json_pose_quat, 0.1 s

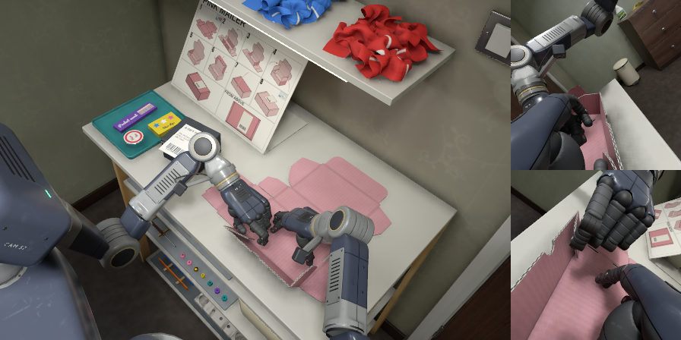R 527 -77 15, 2 3 -100, 8 100 3, 96, tips 15 -12 122, 23 106 124, 6 107 125, -10 40 66, -22 39 60. L 452 -19 51, -1 -39 -92, 4 92 -39, 29, tips 15 -17 107, 16 -77 107, 6 -43 74, -10 -40 66, -21 -39 60. Base. Camera 47 -382 925, 48 44 -76, 71 -70 4
{"right": {"position": [0.527, -0.077, 0.015], "rotation": [0.008, 0.042, 0.999, 0.013], "gripper": 0.096, "thumb": [0.015, -0.012, 0.122], "index": [0.023, 0.106, 0.124], "middle": [0.006, 0.107, 0.125], "ring": [-0.010, 0.040, 0.066], "little": [-0.022, 0.039, 0.060]}, "left": {"position": [0.452, -0.019, 0.051], "rotation": [0.001, 0.021, 0.980, -0.197], "gripper": 0.029, "thumb": [0.015, -0.017, 0.107], "index": [0.016, -0.077, 0.107], "middle": [0.006, -0.043, 0.074], "ring": [-0.010, -0.040, 0.066], "little": [-0.021, -0.039, 0.060]}, "base": [0.000, 0.000, 0.000]}

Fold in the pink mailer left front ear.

{"right": {"position": [0.527, -0.080, 0.000], "rotation": [0.001, 0.045, 0.999, -0.009], "gripper": 0.088, "thumb": [0.016, -0.007, 0.124], "middle": [0.003, 0.099, 0.128], "little": [-0.021, 0.039, 0.060]}, "left": {"position": [0.449, -0.021, 0.046], "rotation": [-0.002, 0.024, 0.981, -0.192], "thumb": [0.016, -0.016, 0.107], "middle": [0.006, -0.044, 0.075], "little": [-0.022, -0.039, 0.059]}}
